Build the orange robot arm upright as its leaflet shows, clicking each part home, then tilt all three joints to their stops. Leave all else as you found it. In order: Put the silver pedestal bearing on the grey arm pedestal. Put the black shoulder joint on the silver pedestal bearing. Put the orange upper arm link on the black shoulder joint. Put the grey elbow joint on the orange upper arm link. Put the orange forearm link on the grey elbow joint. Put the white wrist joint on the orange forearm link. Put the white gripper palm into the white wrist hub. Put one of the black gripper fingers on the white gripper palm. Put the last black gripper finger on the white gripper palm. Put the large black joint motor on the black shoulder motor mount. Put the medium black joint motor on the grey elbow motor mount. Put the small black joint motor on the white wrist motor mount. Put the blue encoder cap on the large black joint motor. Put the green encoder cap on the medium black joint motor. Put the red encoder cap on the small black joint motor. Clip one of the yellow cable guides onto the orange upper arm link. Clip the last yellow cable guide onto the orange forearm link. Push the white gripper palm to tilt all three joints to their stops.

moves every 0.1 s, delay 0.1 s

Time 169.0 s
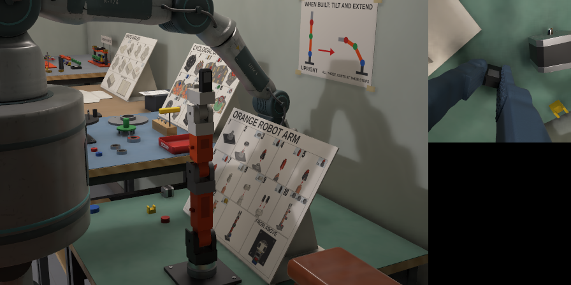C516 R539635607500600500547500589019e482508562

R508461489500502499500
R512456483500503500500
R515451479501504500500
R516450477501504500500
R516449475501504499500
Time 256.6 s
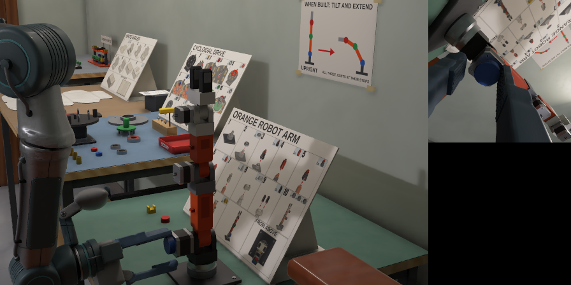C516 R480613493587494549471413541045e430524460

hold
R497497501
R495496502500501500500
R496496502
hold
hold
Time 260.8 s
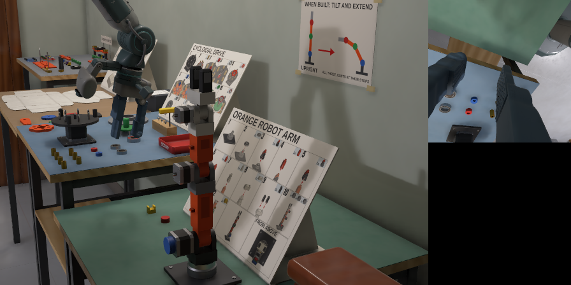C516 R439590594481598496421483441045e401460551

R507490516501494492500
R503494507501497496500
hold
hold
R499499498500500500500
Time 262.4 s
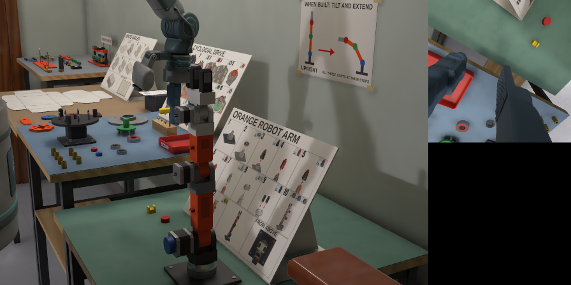C516 R480586608495600496426493433045e429458560

B560480500
B556481500
B551483501
B545486501
B537489500
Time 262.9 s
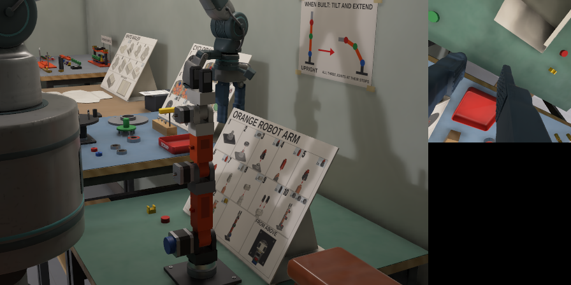C516 R510586613495600496426493433045e461457565

B528491500
B518494500
hold
hold
hold
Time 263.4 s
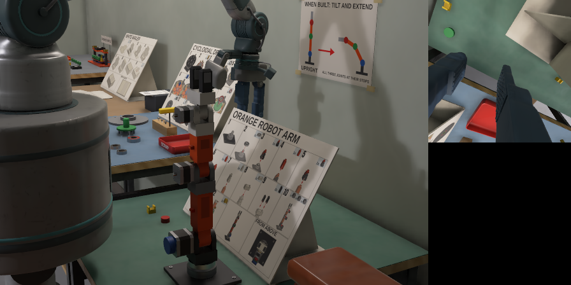C516 R521586615495600496426493433045e474457567

R498506507 B500500500
R497515516
R494525526
R494531530
R499538529
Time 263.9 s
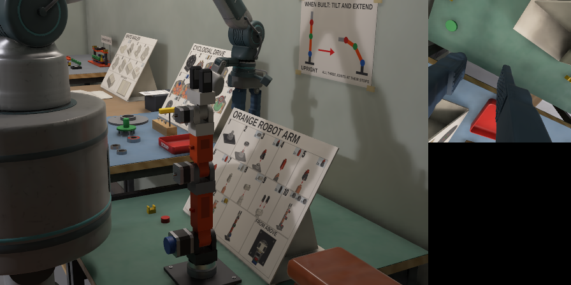C516 R519594623495600495426493433045e475464572

R508541525
R520542515
R528540505
R530534496
R528527493
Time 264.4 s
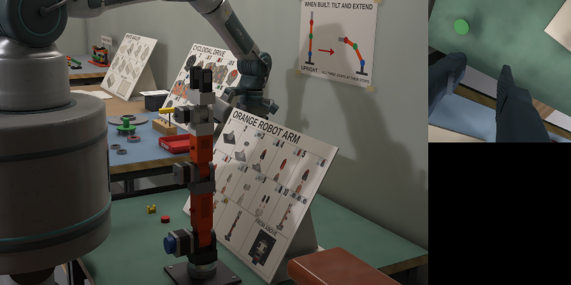C516 R528616632494600495426492433045e479492579

R522518493
R515511495
R508504497
hold
R500499498
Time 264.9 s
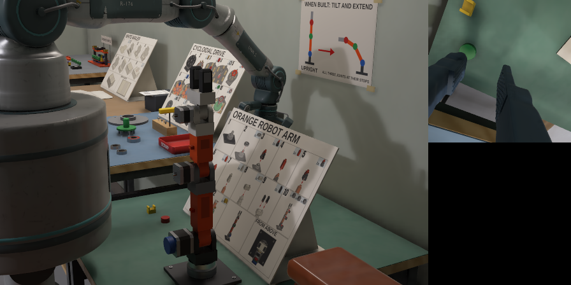C516 R537623630495600495426493433045e484506576

hold
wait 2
R499498498
R500498497
hold
hold
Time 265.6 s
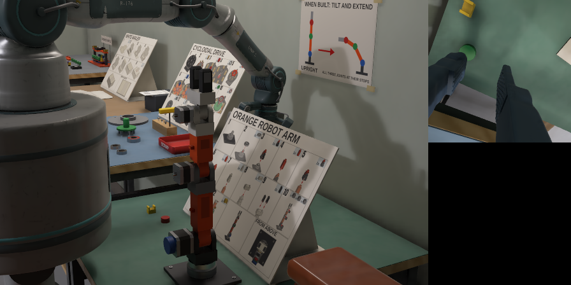C516 R537623630495600496426493433045e484506576

hold
R500507498500500500527
R501517499
R501524499
R501523500
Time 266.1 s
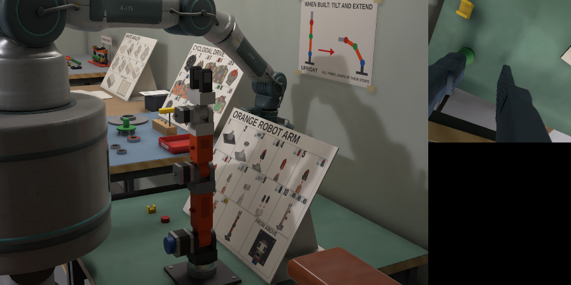C516 R538629630495600495426493433053e484511576

R500519499
R500513498
R499509498
R499507498
R499504499
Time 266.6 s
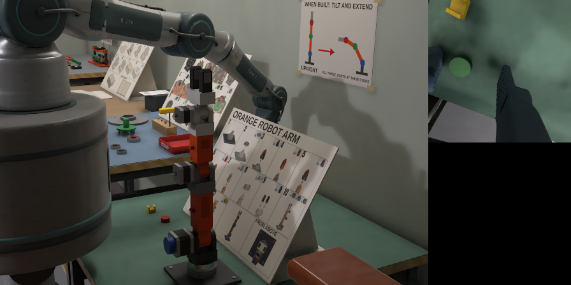C516 R538638630495600495426493433072e483523575

R499500498500500501500
hold
hold
R499498498501500499460
R499498498500500499460
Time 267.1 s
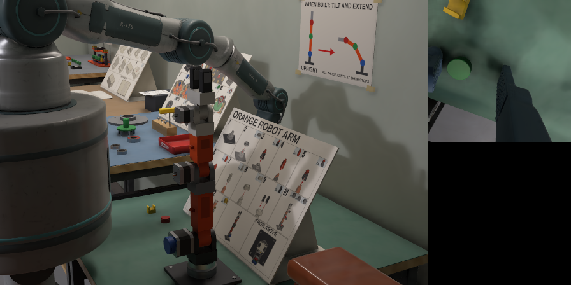C516 R538639630494600495426492433072e483527574

R499497499500500500460
R498498498
R499498498501500500460
R499498498500500500468
hold
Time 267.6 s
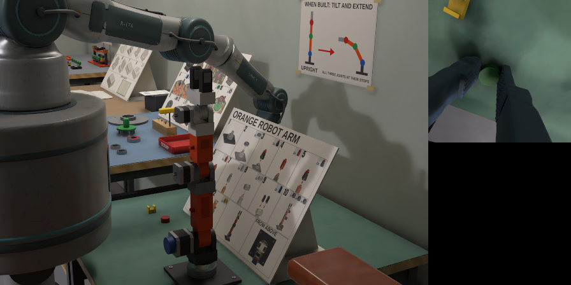C516 R538639630494600496426493433027e483526574

hold
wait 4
R498497498
hold
R498497498
hold
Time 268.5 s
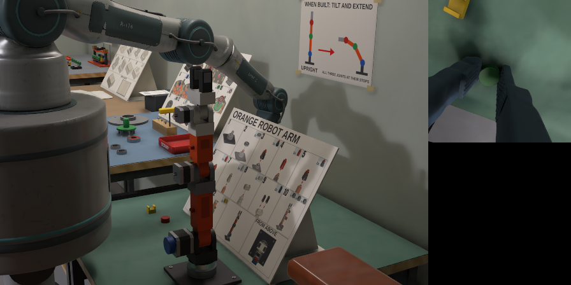C516 R538638630494600495426492433026e483527575

hold
R499487498
R499474498
R499457498
R498448497
